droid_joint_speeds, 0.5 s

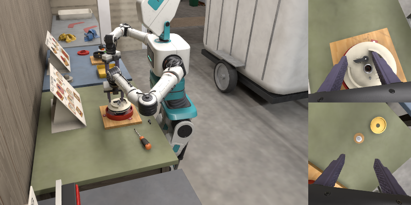R joints 101 53 -91 123 -80 92 -59, 371 -200 998, 0 0 -100, -78 -63 0, 72. L joints 71 52 -70 123 94 -73 -24, 375 79 966, -1 -49 -87, -100 2 0, 62. Torso joints 377. Base. Camera 423 1499 1745, -17 -85 -50, -98 20 0

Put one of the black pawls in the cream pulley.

[0.00, -0.03, 0.00, -0.01, 0.00, 0.00, 0.01, 0.44, -0.01, 0.02, 0.01, 0.01, 0.01, 0.01, -0.01, 0.52, 0.000, -0.067, -0.006, 0.362]
